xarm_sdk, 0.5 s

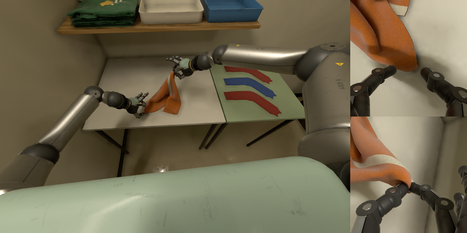R 734 -76 965, 55 53 -64, 61 26 75, 0, tips 0 -10 145, 23 78 145, 0 7 147, -23 78 145. L 586 148 809, 32 -37 -87, -89 20 -41, 35, tips 0 27 145, 23 -103 129, 0 -26 147, -23 -101 131. Base. Head -6 59. Camera 123 -7 1457, 51 -6 -86, -11 -99 0
right.set_servo_cartesian([733.8, -76.0, 965.5, 130.7, -10.5, 125.3])
right.set_gripper_position(0)
right.move_thumb(0.0, -9.6, 144.9)
right.move_index(23.0, 78.1, 144.9)
right.move_middle(0.0, 6.7, 147.3)
right.move_ring(-23.0, 78.0, 144.9)
left.set_servo_cartesian([585.7, 147.8, 809.0, -154.7, -15.5, -109.6])
left.set_gripper_position(239)
left.move_thumb(0.0, 27.2, 144.8)
left.move_index(23.0, -102.7, 128.9)
left.move_middle(0.0, -25.9, 147.0)
left.move_ring(-23.0, -100.7, 130.9)
base.move(0.0, 0.0, 0.0)
head.move(-6.3, 58.8)

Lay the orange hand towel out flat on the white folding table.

right.set_servo_cartesian([733.9, -76.0, 965.4, 130.7, -10.5, 125.3])
right.move_thumb(0.0, 22.8, 122.8)
right.move_index(23.0, 77.6, 145.3)
right.move_middle(0.0, -40.3, 107.7)
right.move_ring(-23.0, 77.7, 145.0)
left.set_servo_cartesian([585.7, 142.8, 796.7, -154.5, -15.2, -109.9])
left.set_gripper_position(240)
left.move_thumb(0.0, 27.6, 144.9)
left.move_index(23.0, -102.8, 128.9)
left.move_middle(0.0, -25.8, 147.0)
left.move_ring(-23.0, -103.1, 128.6)
base.move(0.1, 0.0, 0.0)
